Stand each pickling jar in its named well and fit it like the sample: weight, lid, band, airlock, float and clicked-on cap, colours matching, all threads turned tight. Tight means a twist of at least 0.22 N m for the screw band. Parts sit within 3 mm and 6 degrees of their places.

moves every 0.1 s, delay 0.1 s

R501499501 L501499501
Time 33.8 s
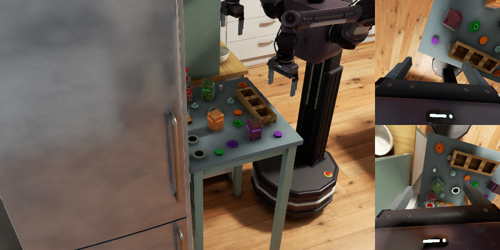C537 R546715720500600500561500421110e567647793 L591738624500600500439500579110e666658631

R501497501 L501497501
R501491501e499491497 L501490501e497491500
R501483501e499482498 L501482501e497483500
R501476501e500478497 L501476501e497478500
R502474501e501477496 L502475501e497478501
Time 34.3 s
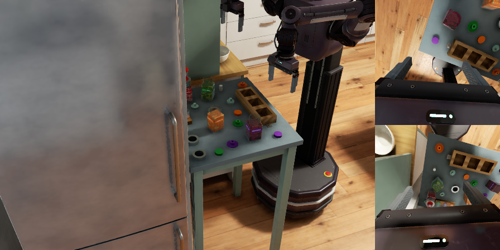C537 R546709720500600500561500421110e567643793 L590732624500600500439500579110e666654631

R501476501e501478497 L501476501e497478501
R501479501e499479497 L501479501e497480500
R501480501e498480498 L501480501e497481500
R501484501e496482498 L501484500e497482499
R501492501e496488499 L501492501e497488498
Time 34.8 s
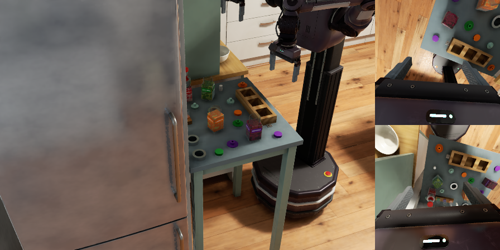C537 R546698720500600500561500421110e567632793 L591721624500600500439500579110e666642631

L501498501
hold
hold
hold
hold
R501499501 B503504500
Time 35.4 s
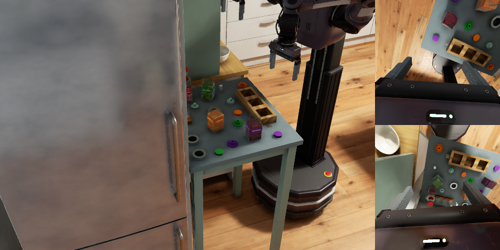C537 R546696720500600500561500421110e566629793 L591719624500600500439500579110e666639631

B510514500
B518525500
B526535499
B531543500
B534548500
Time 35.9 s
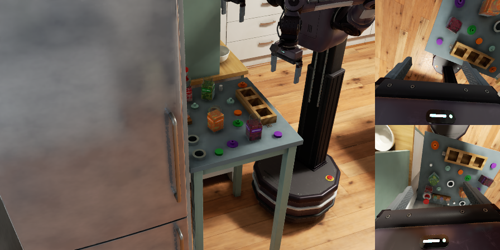C537 R546696710500600500561500420110e567628781 L590719614500600500439500580110e665639619

B536550500
B535549499
B532544499
B527538499
B521529500
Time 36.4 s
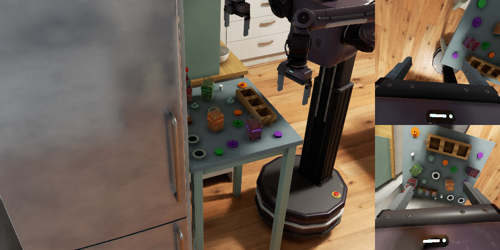C537 R547696675500600501560500420110e568629749 L592719579500600500439500580110e667639587

B514519500
B506508500
hold
hold
hold
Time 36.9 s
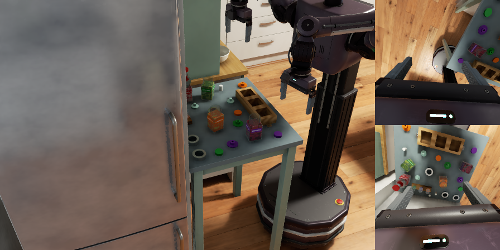C537 R547696664500600500560500420110e568629739 L592719568500600500439500580110e667639575

hold
hold
hold
hold
hold
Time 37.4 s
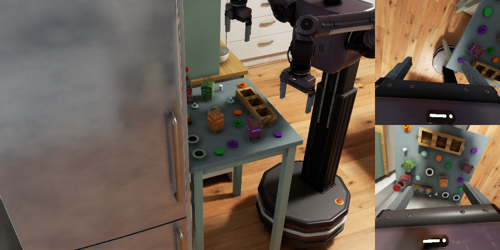C537 R547696664500600500560500420110e568629738 L591719569500600500439500580110e666639576

hold
hold
B500507500
B500521500
B499535500
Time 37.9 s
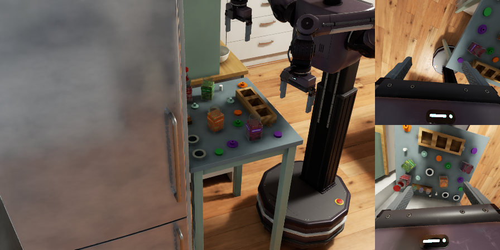C537 R547696665500600500560500420110e569629737 L592719569500600500439500580110e667639575

B499543501
B499545501
B499540501
B499528500
B500513500
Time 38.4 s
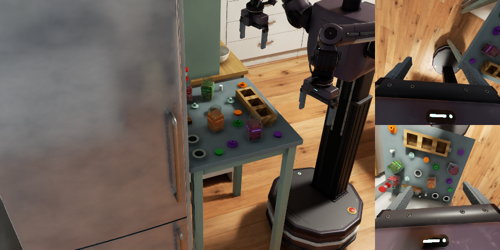C537 R563696645500600501561501421110e582628720 L607719550500600501439499579110e681639558

hold
hold
hold
hold
hold
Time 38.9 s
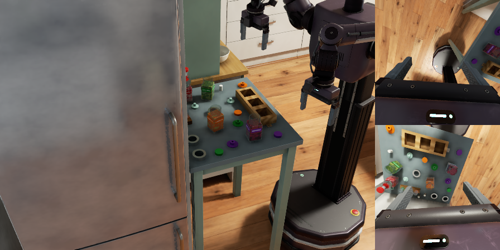C537 R562697646501600500560499420110e584629719 L606719550501600500440501580110e682639556

hold
hold
hold
hold
hold
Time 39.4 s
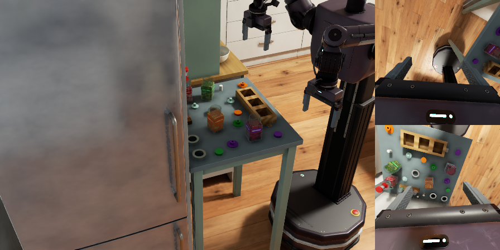C537 R563696644500600500561500420110e584628718 L608719548500600500439500579110e683639555

R500500504500500501500
R496502511500500503500
R489506523499500505500e504504520
R484511535498499506500e508508532
R485517542497497506500e508514539
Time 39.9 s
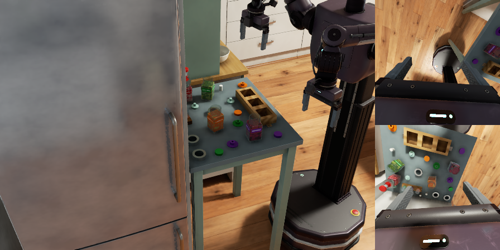C537 R560698649496600500561502420110e585630723 L608719548500600500439500579110e683639555

R489523542497496506500e507519541
R495526535497495506500e506522539
R502526525497494505500e505523533
R506523515497493503500e503520525
R507517508497495502500e501515516
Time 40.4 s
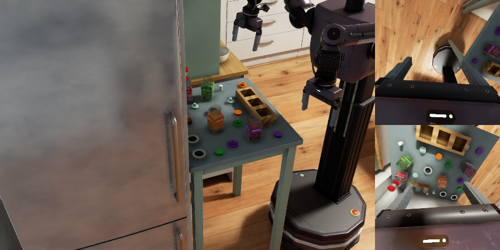C537 R555710669486599493567504426110e589641745 L608719549500600500439500579110e683639555

R505509503499497501500
hold
hold
hold
hold
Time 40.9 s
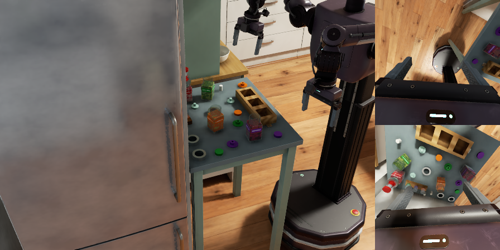C537 R557715671485598490571503429110e589645750 L608719549500600500439500579110e683639555

hold
hold
R502498501
R503498501
hold
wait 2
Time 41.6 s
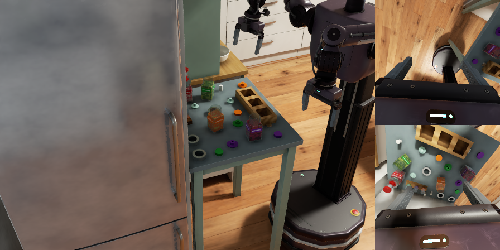C537 R558715671485598490571503429110e590645750 L608719549500600500439500579110e683639555

hold
R501500501499500500500
R500500502498501500500
R500500503498501499500
R500500503498501499500e501504504
R499501503496501499500e503506506
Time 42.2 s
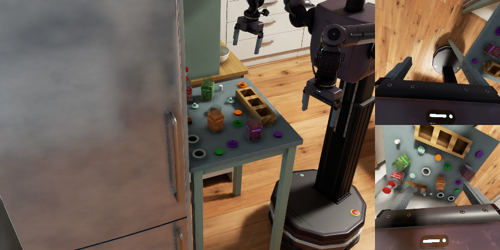C537 R557715672486598487570501428110e589647752 L608719549500600500439500579110e683639555

R499501503495501498500
R499502503495501497500
R499503503494501497500e500515510
R500504502493500497500
R502505500492500497500e500521511
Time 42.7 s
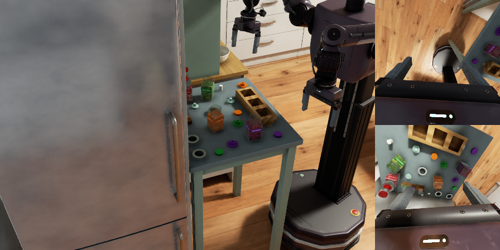C537 R556717673490597478568490428110e590654757 L608719549500600500439500579110e683639555

R503507497492499496500
R504508494492497495500
R505508491491496495500e491528505
R507508488491495496500e490529503
R509508485492493496500e486529501
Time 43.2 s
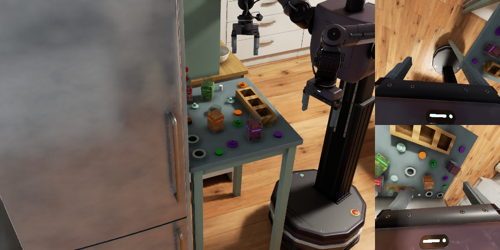C537 R557721669500592462570473434110e588668763 L608719549500600500439500579110e683639555

R512509481492492496500e483529496
R515508478492490496500e481529493
R517507476493488497500e478527489
R518507474494487498500e476524485
R520506473495486498500e475522481
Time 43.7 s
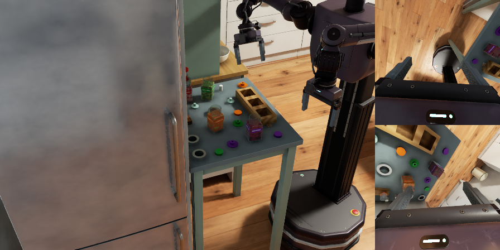C537 R564726658515586450578459453110e580683761 L608719549500600500439500579110e683639555

R522505474496485499500e475518479
R523505475497484501500e475510476 Le497499500
R524506477499483503500e475504474
R523506479500483504500e476499472
R522506483501484504500e478495472
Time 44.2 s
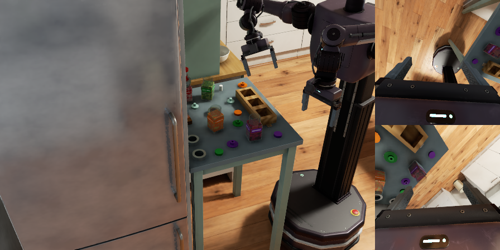C537 R575729644529583453589459481110e567690749 L608719549500600500439500579110e683639555

R519507486503484505500e480489471 Le497501500
R517509490504484507500e483484471
R513509494505485509500e486480472
R510508497506487509500e488478474
R506509500506488509500e492477475
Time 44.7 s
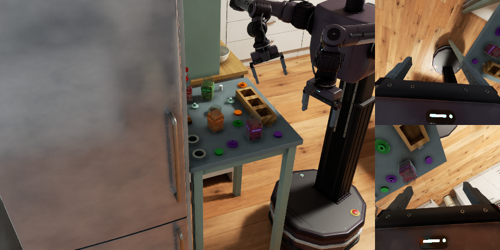C537 R583734638530590468595470506110e558683735 L608719549500600500439500579110e683639555

R502509503507489509500e495474477
R498509505507491510500e498474479
R495508507507492510500e500475481
R493506508507493509500e501476485
R491504509507494509500e502478486
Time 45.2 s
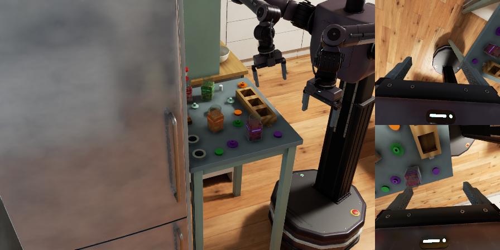C537 R582739640518597485597486521110e555670724 L608719549500600500439500579110e683639555

R490503509506496508500e504480487
R489503509505497507500e506480490
R490502508505497507500e505482491
R492500508504498506500e505486491
R493499506503498505500e504489494
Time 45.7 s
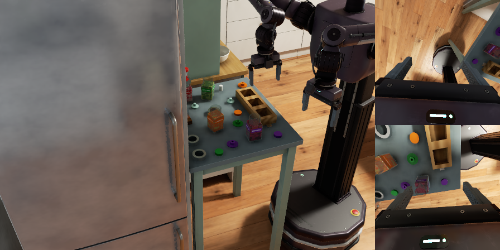C537 R577741644505600496596496527110e558658718 L608719549500600500439500579110e683639555

R495500505503499503500e502492495
R497500504502500502500e501495495
hold
hold
R501500499500500500466
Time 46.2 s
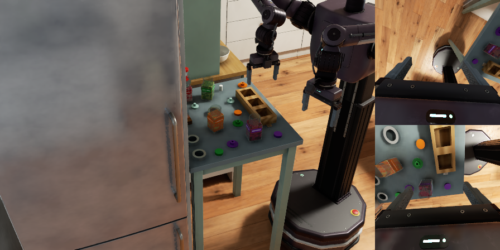C537 R574741646500600500596500528110e559655717 L608719549500600500439500579110e683639555

R499505494e501495489
R497511487501500501500e501491479
R494517479502501501500e499494464
R492523472504501501500
R491527468505501502500
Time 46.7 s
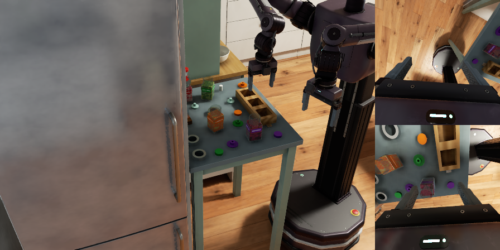C537 R572746640499600502596500527086e559652708 L608719549500600500439500579110e683639555

R490529465505502502500
R490530465504502501500
R491529469503501501500
R494520480
R498509492500501501500
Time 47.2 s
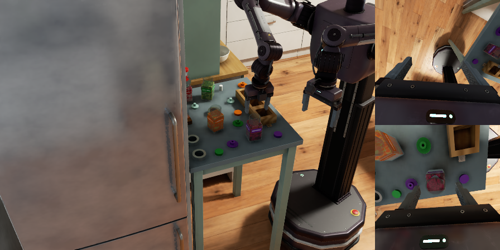C537 R566762622498599512597499525076e559658680 L608719548500600500439500579110e683639555

R500502500
R500501502
R500501502
R500501501
R501501501
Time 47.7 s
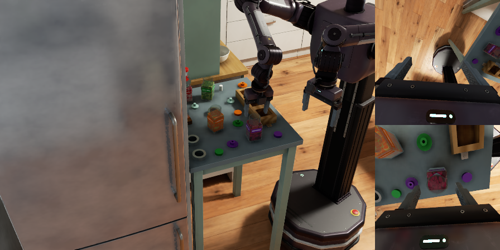C537 R565765619497599512597500524076e559660676 L608719549500600500439500579110e683639555

hold
hold
hold
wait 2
R499499502
hold
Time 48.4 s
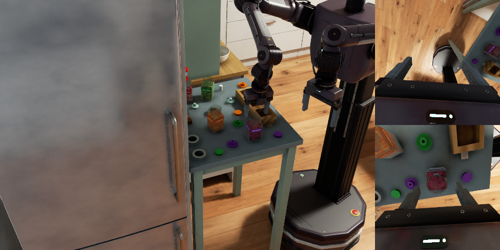C537 R565765619497599512597500524076e559661676 L608719549500600500439500579110e683639555

hold
R501500501
hold
R501501501
R500507501
R500515501
R500522502
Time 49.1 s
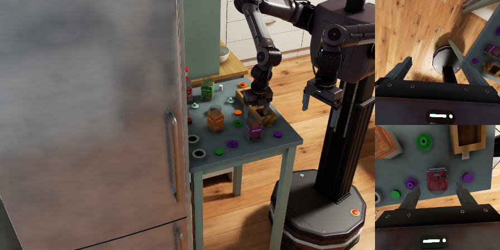C537 R565768619497599512597500524076e558661676 L608719549500600500439500579110e683639555

R500525501
R500524501
R501520501
R501514501
R501508501
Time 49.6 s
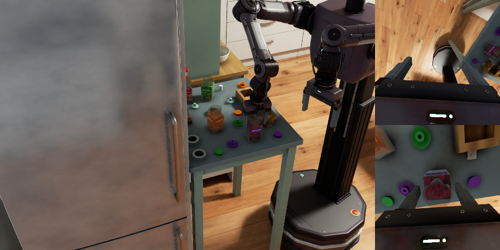C537 R565779619497599512597500524076e557669673 L608719549500600500439500579110e683639555

R501504501
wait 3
R500499501500500500460
R500499502500500500460
R500499502500500500460
R501499501
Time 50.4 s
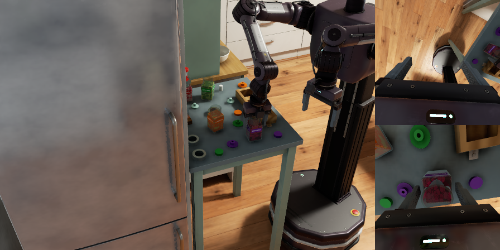C537 R565782619497599512597500524076e557671672 L608719549500600500439500579110e683639555

R501499501500500500460
R501500501500500500460
R500500501500500500490
R500500501500500500490
R501496501500500500490
R501490502
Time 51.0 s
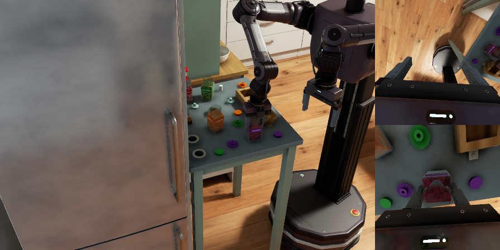C537 R565782620497599512597500524057e557671672 L608719549500600500439500579110e683639555

R501483504
R504479508500499500500
R508476515500498500500e500484514
R512474524500498500500e499482522
R515476533500497500500e498484529
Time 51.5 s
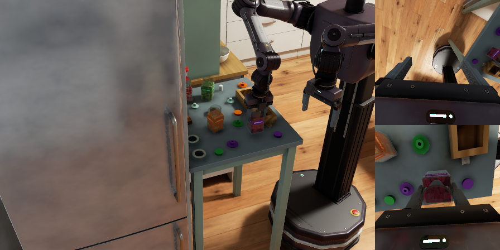C537 R567772624497599512597500526057e556665677 L608719549500600500439500579110e683639555

R518481540500496500500e497489533
R520485544500496500500e498491534
R520489545500497500500e499493534
R518495539500498500500e500497528
R515501530501498500500
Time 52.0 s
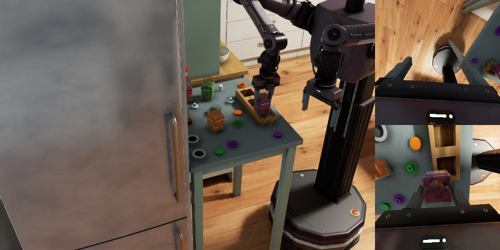C537 R577764646496599511595501532057e555659696 L608719549500600500439500579110e683639555

R510504520
R506505511
R503505505
R502504502
R501503501
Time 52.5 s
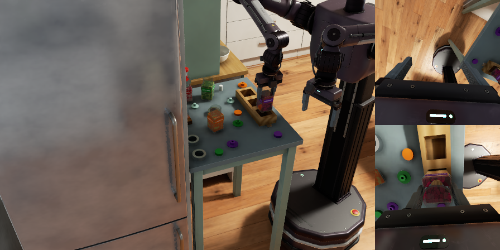C537 R581767654496599512594500533057e555660702 L608719549500600500439500579110e683639555

R501502501
hold
hold
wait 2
R501502501
R502505501499500499500
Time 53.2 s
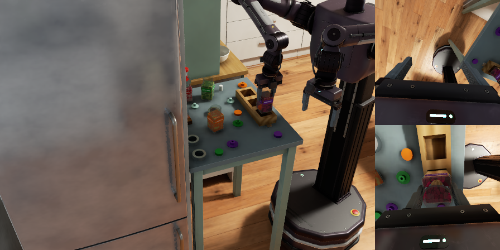C537 R581768654496599512594500533057e554661701 L608719549500600500439500579110e683639555

R501507501
R500509501
R501512501
R501514500
R501514500
